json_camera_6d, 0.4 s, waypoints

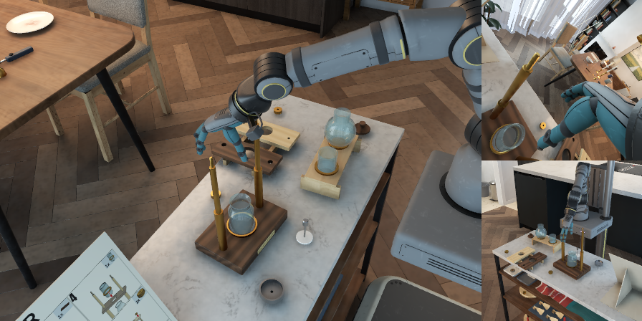R -38 -15 905, 7 72 69, -94 -18 28, 81, tips 13 -8 104, 18 86 105, 3 86 106. Base. Camera 843, -5 -72 -69
{"arm": {"position": [-0.038, -0.015, 0.905], "rotation": [-0.330, 0.665, -0.670, -0.941, -0.182, 0.284], "gripper": 0.081, "thumb": [0.013, -0.008, 0.104], "index": [0.018, 0.086, 0.105], "middle": [0.003, 0.086, 0.106]}, "base": [0.000, 0.000, 0.000]}

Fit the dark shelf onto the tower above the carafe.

{"arm": {"position": [-0.060, -0.076, 0.987], "rotation": [0.273, 0.652, -0.707, -0.960, 0.231, -0.158], "gripper": 0.081, "thumb": [0.013, -0.008, 0.104], "index": [0.018, 0.087, 0.105], "middle": [0.003, 0.086, 0.106]}, "base": [0.000, 0.000, 0.000]}
